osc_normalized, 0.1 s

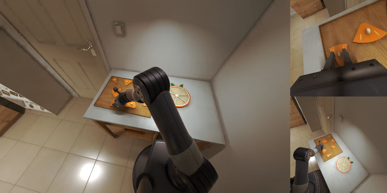R 298 567 32, -6 68 -73, 100 8 0, 26. Base. Camera 8 183 699, 54 22 -81, 38 -92 0

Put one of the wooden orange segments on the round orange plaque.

[0.005, 0.002, -0.003, 0.000, 0.000, 0.000, 0.52, 0.000, 0.000, 0.000]
